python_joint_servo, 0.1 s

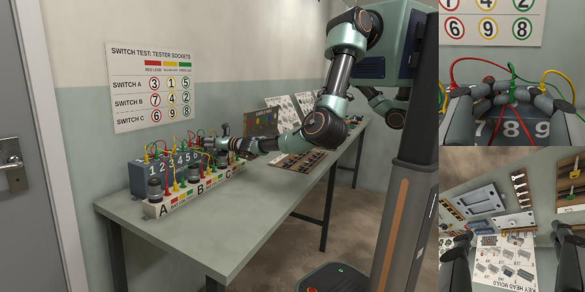R joints -3 11 138 1 -110 -92, 427 -293 223, 42 -15 -89, -5 98 -19, 126, tips 0 -75 146, 12 74 147, -12 74 147. L joints -18 28 90 80 27 39, 522 485 147, 93 36 -1, 36 -93 -4, 4, tips 0 11 129, 12 -10 131, -12 -10 130. Torso joints 821. Base. Camera -403 1020 420, 80 -54 -28, -56 -83 1
right.servo_j([-0.050, 0.186, 2.406, 0.012, -1.921, -1.612])
right.gripper.move(0.126)
right.move_thumb(0.000, -0.075, 0.146)
right.move_index(0.012, 0.074, 0.147)
right.move_middle(-0.012, 0.074, 0.147)
left.servo_j([-0.311, 0.483, 1.567, 1.388, 0.471, 0.688])
left.gripper.move(0.004)
left.move_thumb(0.000, 0.011, 0.129)
left.move_index(0.012, -0.010, 0.131)
left.move_middle(-0.012, -0.010, 0.130)
torso.move(0.821)
base.move(0.000, 0.000, 0.000)

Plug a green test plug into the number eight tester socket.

right.servo_j([-0.047, 0.180, 2.404, 0.006, -1.923, -1.617])
left.servo_j([-0.306, 0.475, 1.550, 1.359, 0.470, 0.721])
left.gripper.move(0.000)
left.move_thumb(0.000, -0.003, 0.119)
left.move_index(0.012, 0.004, 0.122)
left.move_middle(-0.012, 0.004, 0.122)
